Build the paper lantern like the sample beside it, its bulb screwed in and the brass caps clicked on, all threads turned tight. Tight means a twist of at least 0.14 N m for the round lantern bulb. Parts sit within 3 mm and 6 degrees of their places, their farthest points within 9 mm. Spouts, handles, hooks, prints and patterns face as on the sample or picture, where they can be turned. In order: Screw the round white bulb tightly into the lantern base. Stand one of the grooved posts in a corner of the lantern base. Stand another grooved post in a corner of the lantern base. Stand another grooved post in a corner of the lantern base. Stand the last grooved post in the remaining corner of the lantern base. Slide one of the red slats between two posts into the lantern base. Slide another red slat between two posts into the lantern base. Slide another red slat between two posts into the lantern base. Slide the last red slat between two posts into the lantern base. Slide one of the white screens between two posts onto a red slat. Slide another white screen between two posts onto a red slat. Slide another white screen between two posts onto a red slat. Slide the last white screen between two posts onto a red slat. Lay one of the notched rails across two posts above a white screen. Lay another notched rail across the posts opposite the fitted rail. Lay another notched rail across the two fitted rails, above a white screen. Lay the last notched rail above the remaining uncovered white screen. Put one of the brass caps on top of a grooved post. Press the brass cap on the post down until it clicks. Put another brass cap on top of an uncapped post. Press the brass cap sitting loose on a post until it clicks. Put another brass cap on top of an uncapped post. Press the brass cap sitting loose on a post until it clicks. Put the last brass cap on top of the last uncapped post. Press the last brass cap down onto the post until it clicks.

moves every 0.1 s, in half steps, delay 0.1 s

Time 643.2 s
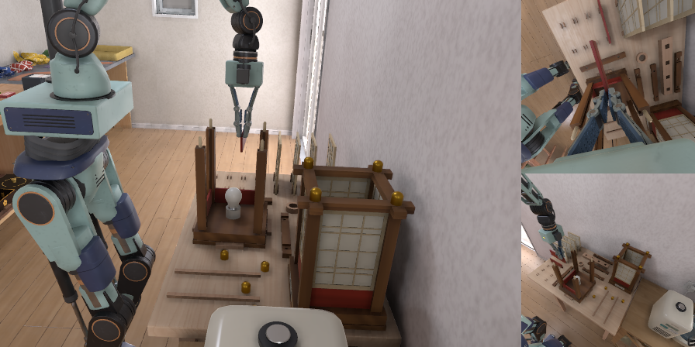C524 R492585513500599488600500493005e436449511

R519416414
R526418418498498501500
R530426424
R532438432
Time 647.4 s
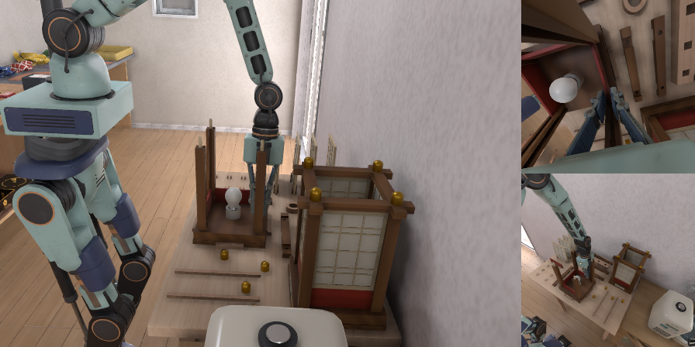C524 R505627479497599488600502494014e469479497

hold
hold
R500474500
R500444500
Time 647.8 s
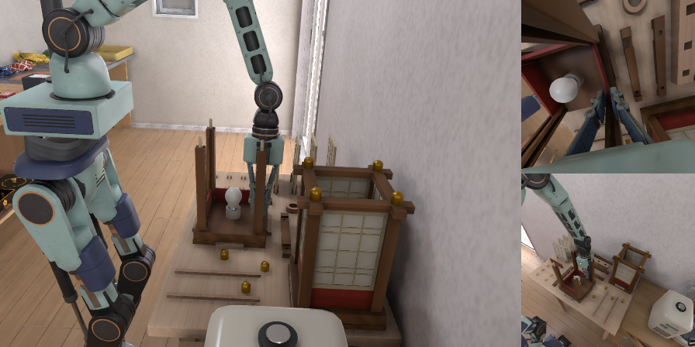C524 R505626479497599488600502494014e468477497

R500412500
R500390500e439428510
R500380500e433428512
R500380500e431436506
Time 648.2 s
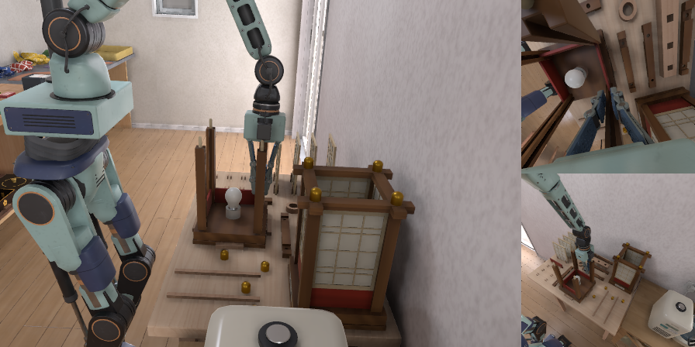C524 R505605479498599488600501494014e455462499

R500384500e432444503
R498398504e438454504
R483434526498498501500e449466512
R466472553498498501507
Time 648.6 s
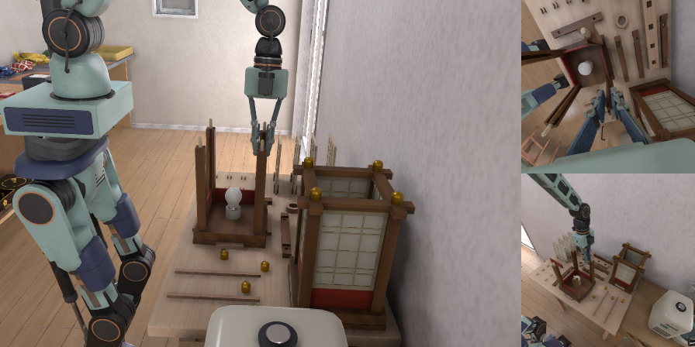C524 R505584479498599489600501494014e444453499

R452504572
R445522581
R447530584500500500500
R456532586500498500500
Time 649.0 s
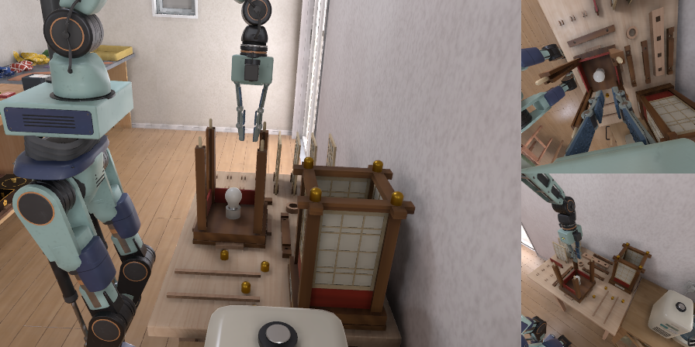C524 R494583496498599488600501495021e436449507

R470538594500498500500
R486542606
R510540608
R528538599502498499500
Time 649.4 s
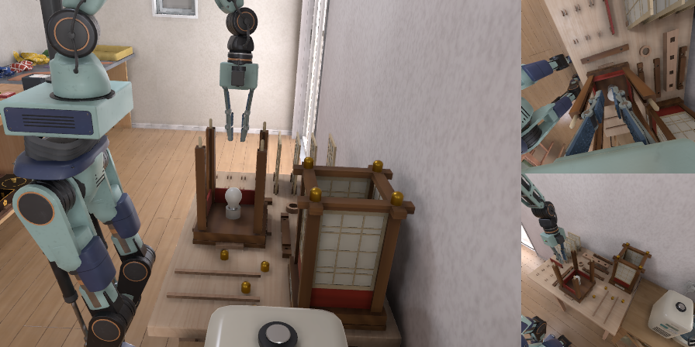C524 R488591515499599487600501496021e438451514

R540538588502498499500
R546542578
R546560570e548558553
R543582565501498497500e552572557
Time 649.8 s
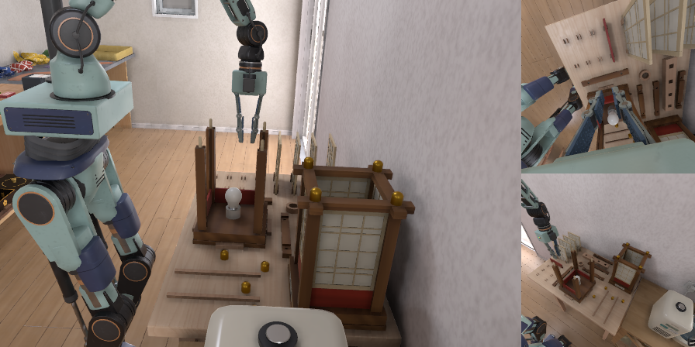C524 R496599535499599487600501496021e448460525

R531600549e554580549
R521608532e551582540
R510590513e539566526
R504566502e525546515
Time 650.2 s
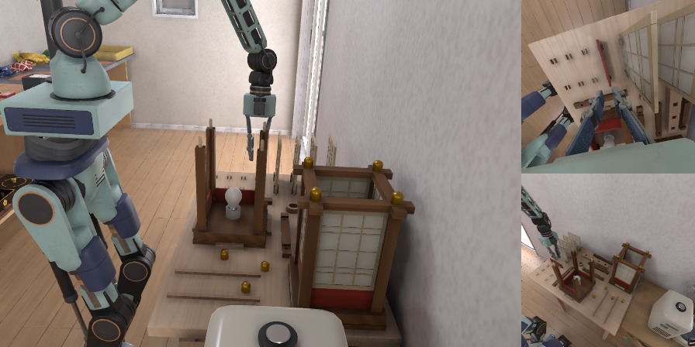C524 R504623546499599486600500497021e461481538

R502534499e513524506
Re503506501
hold
hold
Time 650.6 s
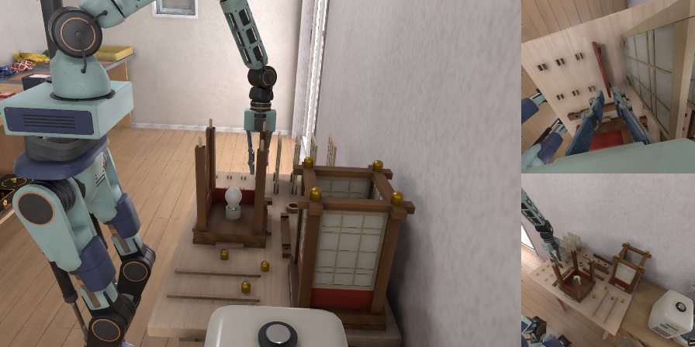C524 R504629546500599487600500497021e463484539

R500514500
R499528498
R500530500
R500524500
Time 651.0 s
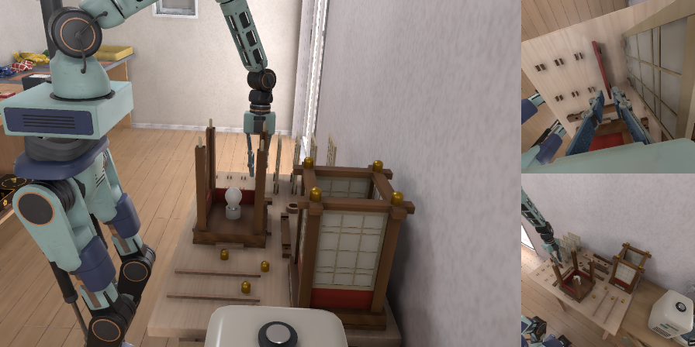C524 R504633546500599487600500497021e464487540

R500514500
hold
hold
R499500498501500502479
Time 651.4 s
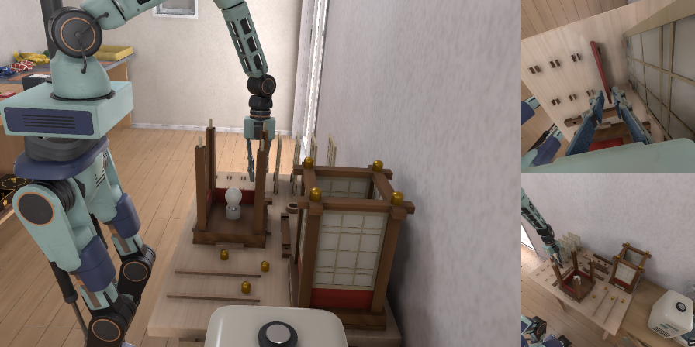C524 R504635546500599487600499497021e465489540

hold
R500500500
hold
hold
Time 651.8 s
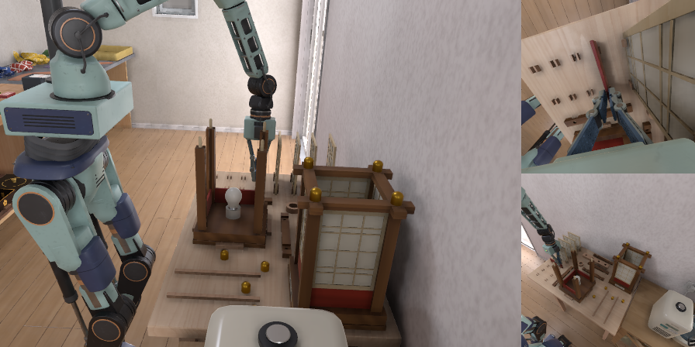C524 R504635546500599488600500497005e465489539

hold
hold
hold
R500476500
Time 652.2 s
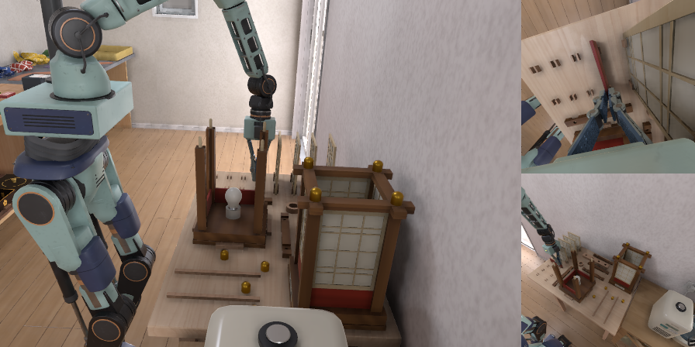C524 R504635546499599488600500497005e465489539

R500448500
R500416500
R500394500
R499384498500502500500
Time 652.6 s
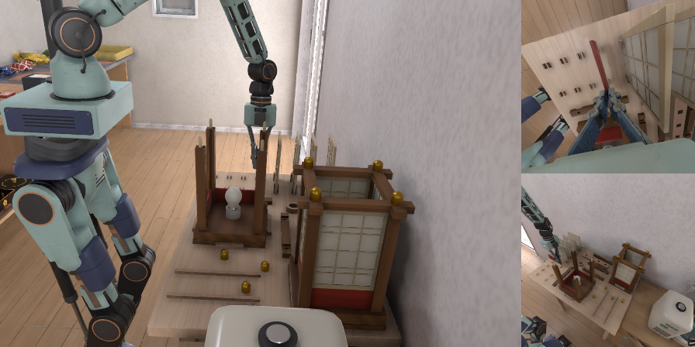C524 R504618546500599488600500497005e459476535

R497380495498504501500
R490382487498510501500
R485386479498516501500e439434471
R473390462499524503500e434436467
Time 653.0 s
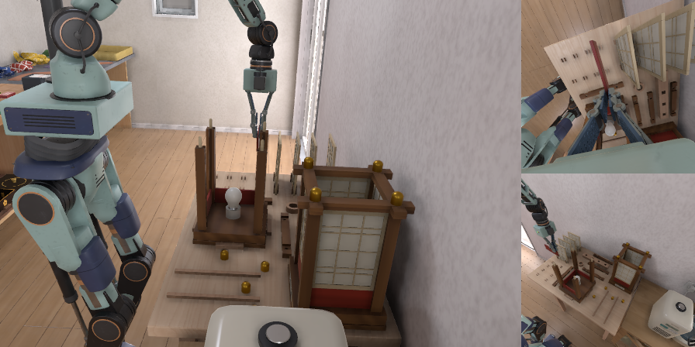C524 R502592543500599488600499490005e446460528

R464402451499534503500
R457420439501542502500
R452442431499548503500
R450456423498552501500
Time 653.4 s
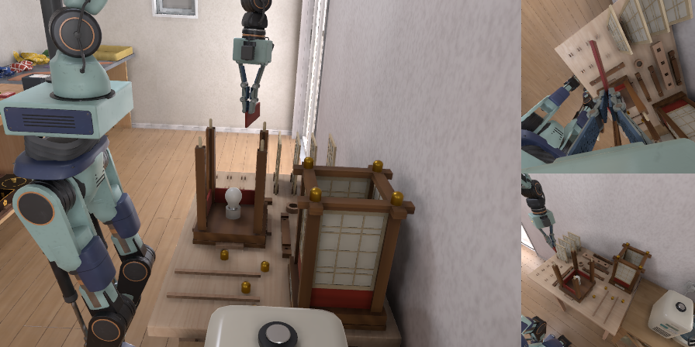C524 R493574531496599489592500461005e432448519

R449460414498556501500
R451460406499562503500
R457458400499566503500
R468458394499564503500
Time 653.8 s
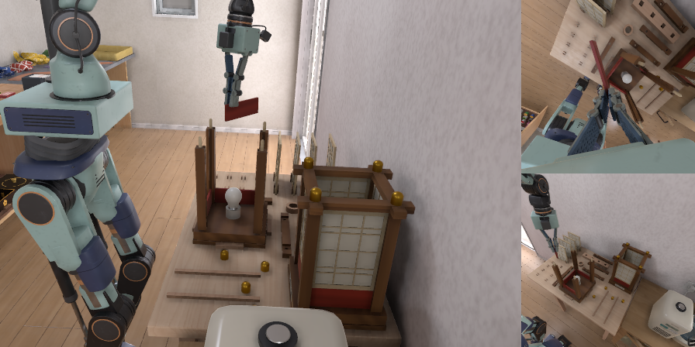C524 R482565510491599493565500424005e419442510

R476460391498562501500
R486464401498558501500
R491472410498552501500
R495486405498554501500
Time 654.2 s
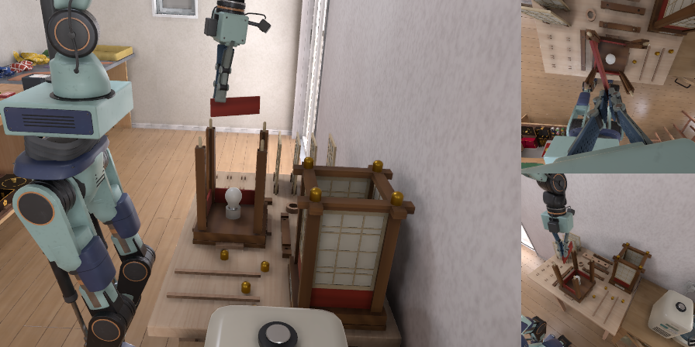C524 R478557489488599498526501403005e414440503

R495504401498556501500
R496534426500540500500
R498556462499520498500
R500556488
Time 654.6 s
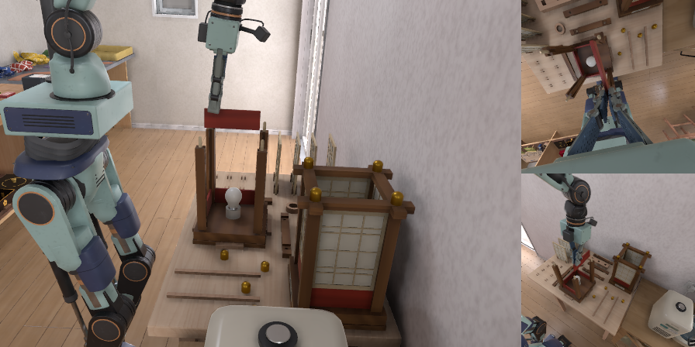C524 R477563473488599502495502400005e421442501

R502544499
R500524500500500500500
R500508500
hold
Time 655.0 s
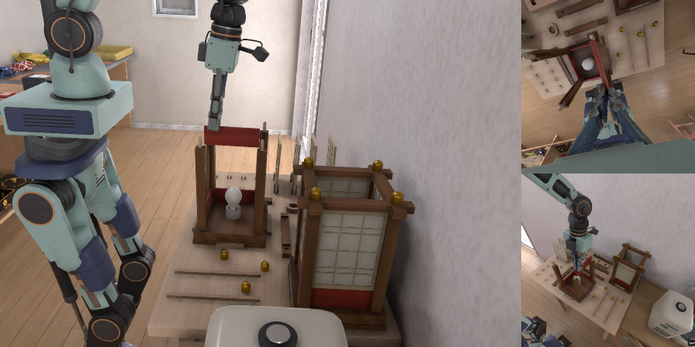C524 R477570472488599502495501400005e425444501

hold
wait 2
R498506501
R498512501
R500514500
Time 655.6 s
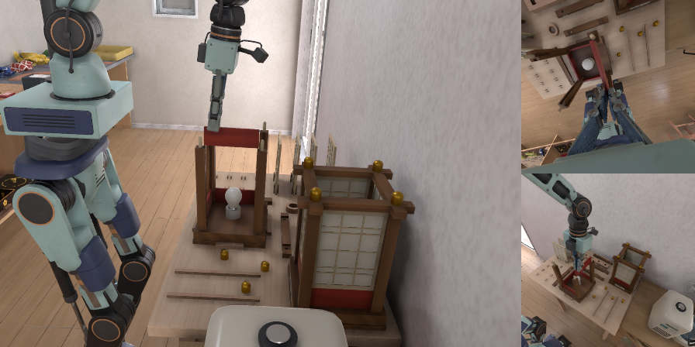C524 R477570473488599502495501400005e426444501

R500514500
hold
hold
R500500500
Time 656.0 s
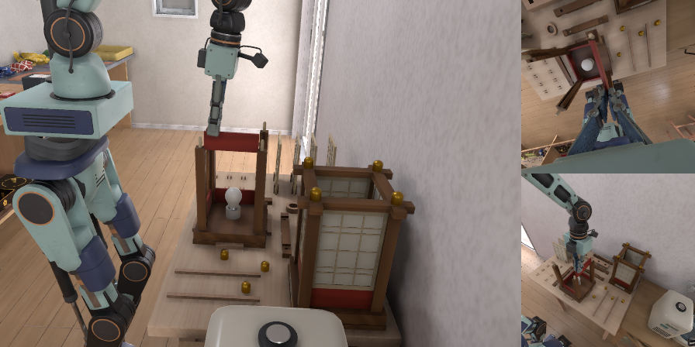C524 R477573473488599502495501400005e427445501

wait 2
R500520500
R500542500502500499500
R500564500
R500580500502502499500e560530499
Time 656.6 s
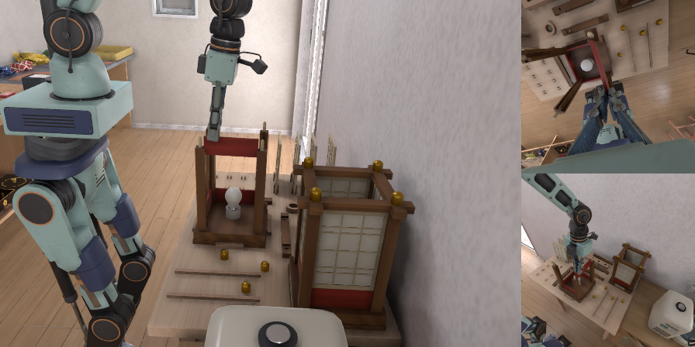C524 R477577473488599502495502400005e431446501

R500588500
R500588500
R500588500
R500588500
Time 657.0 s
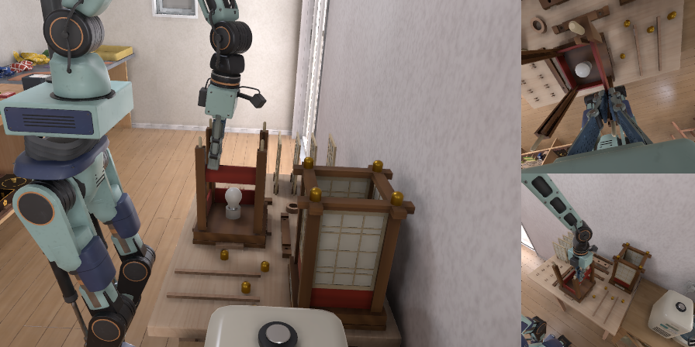C524 R477598473488599503494502400005e449457498

R500586500
R500584500
R500576500
R501562502
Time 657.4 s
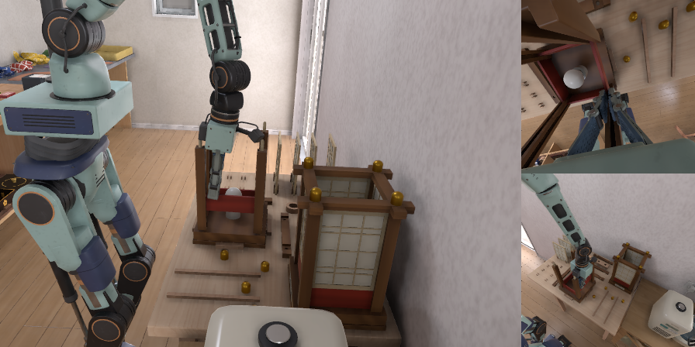C524 R477618473487599503494502400005e461469493

R500544500
R500528500
R500512500
hold
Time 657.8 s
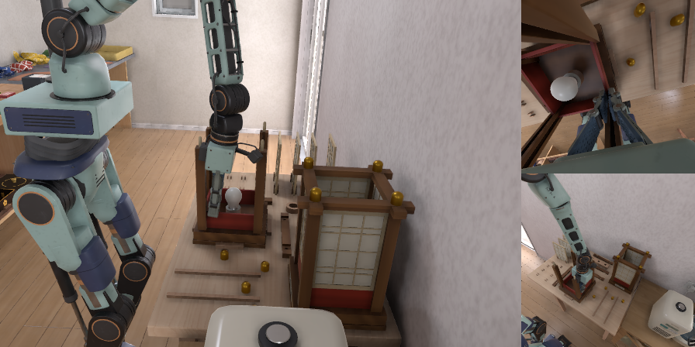C524 R477626473488599503494502400005e465474490

hold
R500502500500500500510
R500502500500500500508
hold
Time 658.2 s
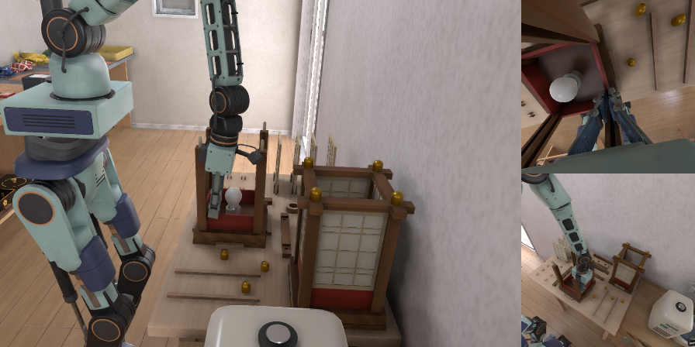C524 R477627473488599503494502400012e465474490

hold
hold
hold
hold
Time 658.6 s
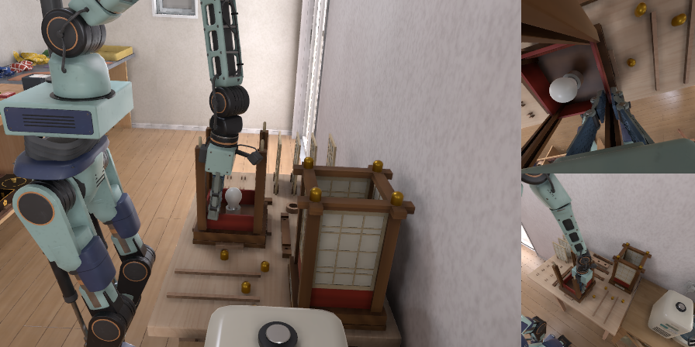C524 R477627473488599503494502400014e465474490

hold
hold
R500474500
R500444500
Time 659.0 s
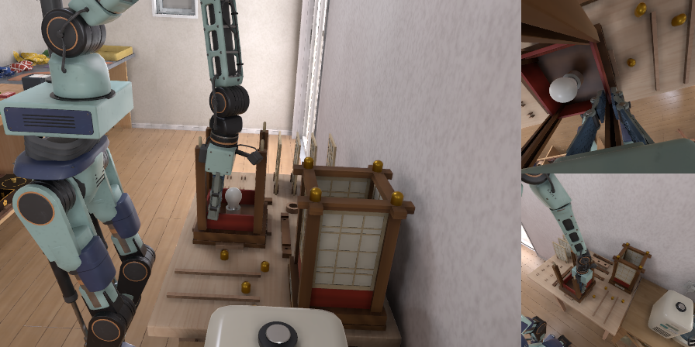C524 R477625473488599503494502400014e464472491

R500412500
R500392500
R500382500e422428541
R500382500
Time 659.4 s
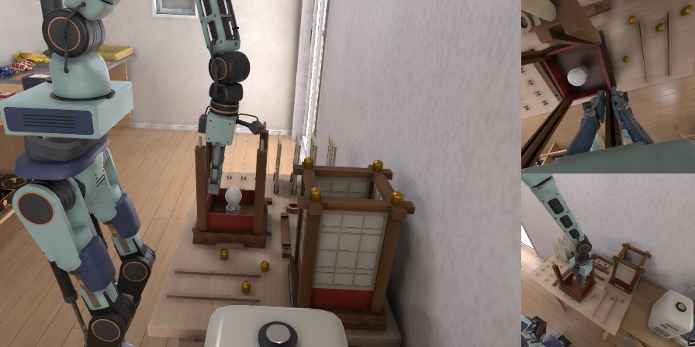C524 R477602473489599503494502400014e449457498

R500386500
R502396503500498500500
R509426527500486500500
R516462558500472500510
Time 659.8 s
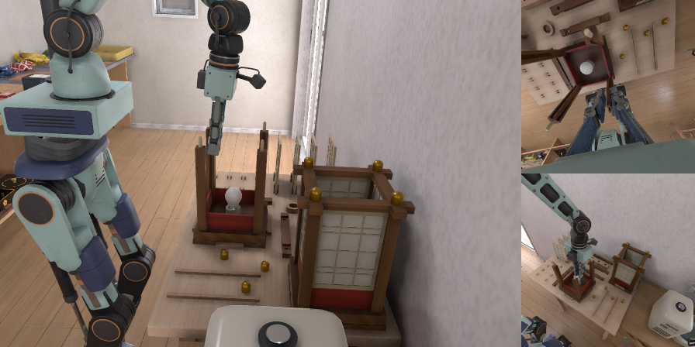C524 R478581475490599503499503400014e432447502

R524490588499458498500
R526506603499448498500
R524512600501450497500
R525514590502456496500
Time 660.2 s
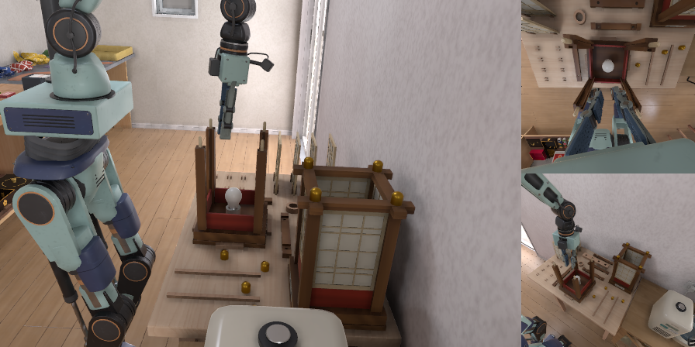C524 R483580496491600498533501406024e431446508

R532516595502452496500
R540518604502446496500
R549520608502442496500
R555520605504442495500
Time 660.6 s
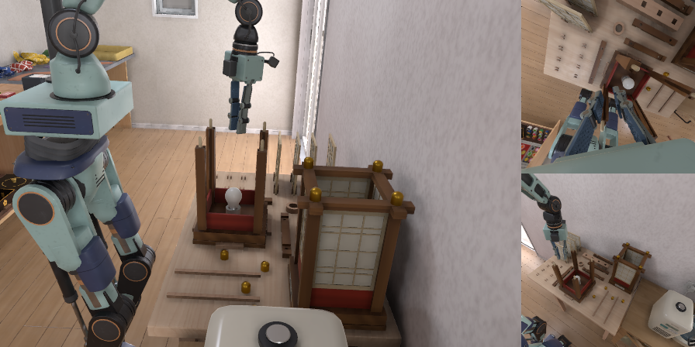C524 R492584518494600496567501426024e436450515

R561518599504442495500e540530537
R565518591504446495500e541534534
R564518581505452497500e543536526
R563516572505454497500
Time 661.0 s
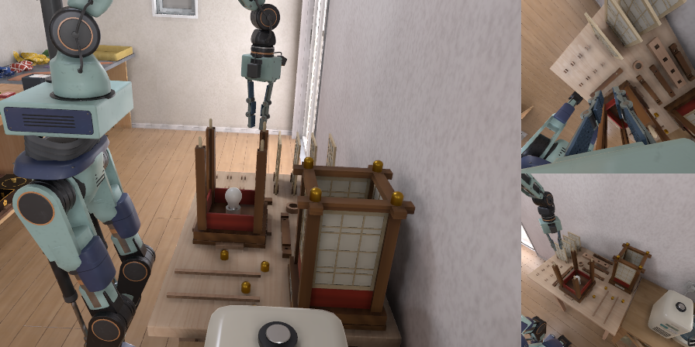C524 R506588538498600497592501460024e446458523

R567520574505452497500
R569528578505450497500
R553534559505462497500
R531534533503480498500
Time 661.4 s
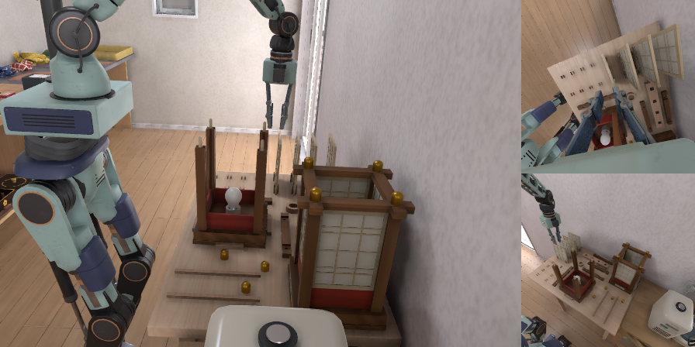C524 R519594554499600499600501493024e457469527

R513520513502492496500
R502506503501498497500
hold
hold
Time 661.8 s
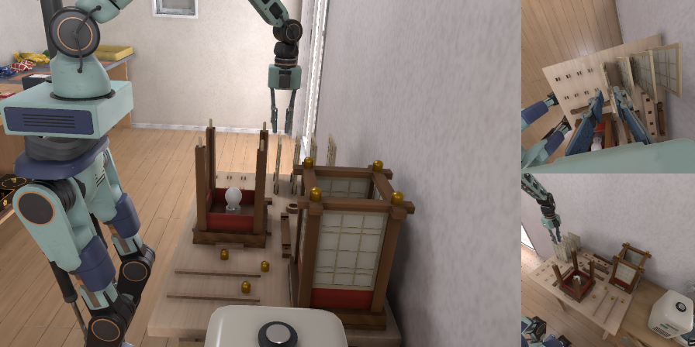C524 R521597556500600500600500497024e459471528

R502520499502500499500
R501536497
R501540497
R500532500
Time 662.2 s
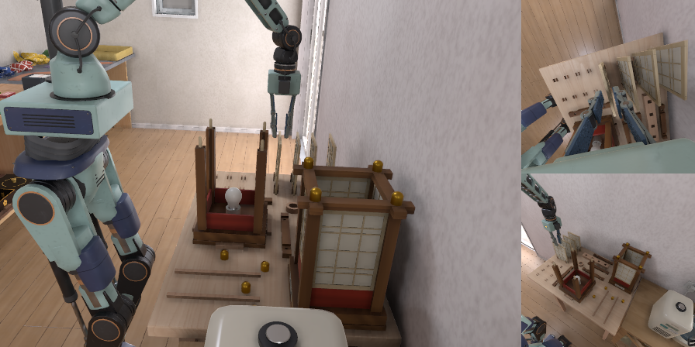C524 R521603555501600501600499497024e461474528

R500518500
R500506500
hold
R500500500500500500476
hold
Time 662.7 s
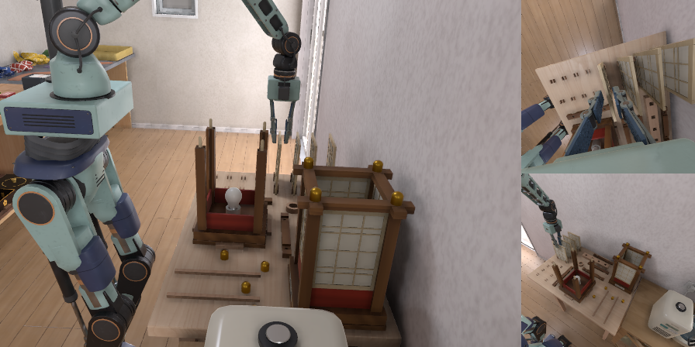C524 R521605555501600501600499497024e462476529

hold
hold
hold
hold
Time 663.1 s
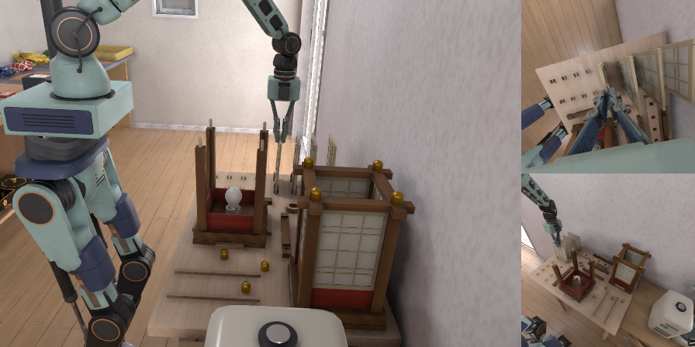C524 R521605555501600501600499497005e462476529

hold
hold
R500478500
R502454499
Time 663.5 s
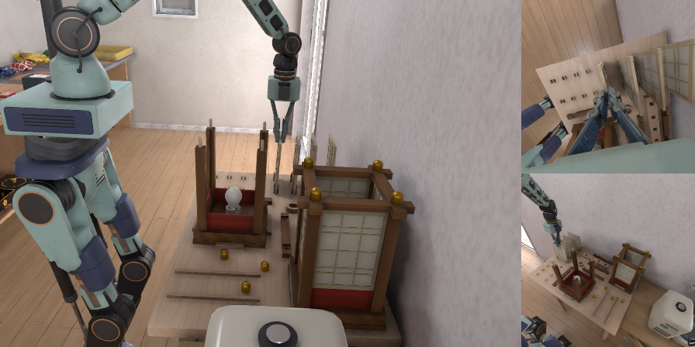C524 R521604555500600501600500497005e461475528

R500434493
R502426483
R504416460
R506412439
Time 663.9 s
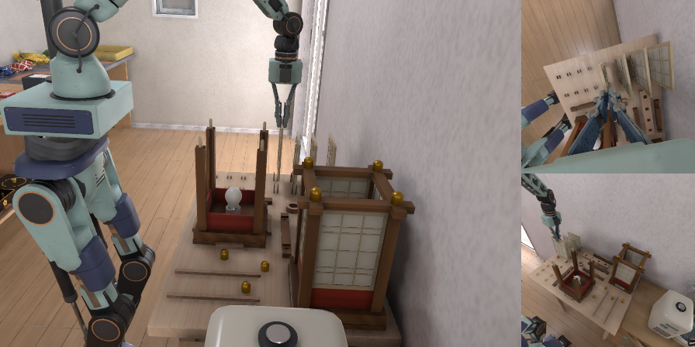C524 R521587551501600501600499497005e455466523

R507416429
R505424430
R504432432499502503500
R503432431
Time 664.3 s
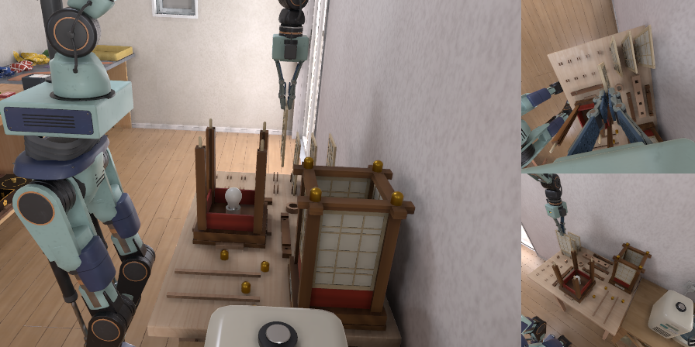C524 R522570535501600501600499497005e448457514

R499428427e467474475
R493422421
R486418420
R479418422498502501500
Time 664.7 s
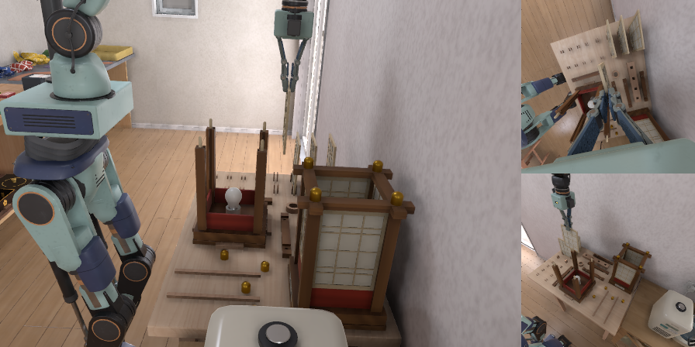C524 R521553518501600501600499496005e439451507

R473422426
R468426430
R466432434
R465440437
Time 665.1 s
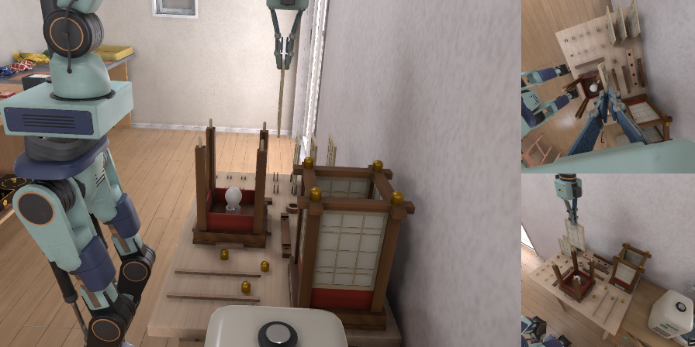C524 R514536503501600501600499496005e429445502

R461452434
R460470436498502501500
R473506453
R487542478
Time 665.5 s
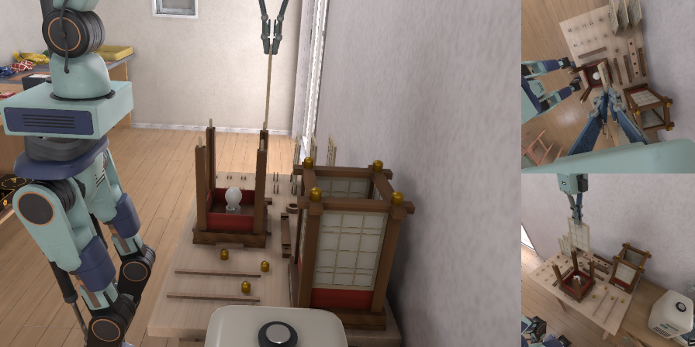C524 R506530490501600500600499495005e421442499

R498552492
R501540497
R500522500
hold
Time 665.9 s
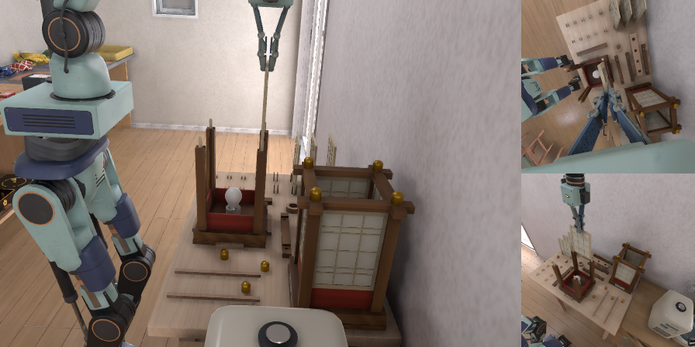C524 R506539489500600500600500495005e423443499

hold
hold
R501506502
R504514502
R504518502
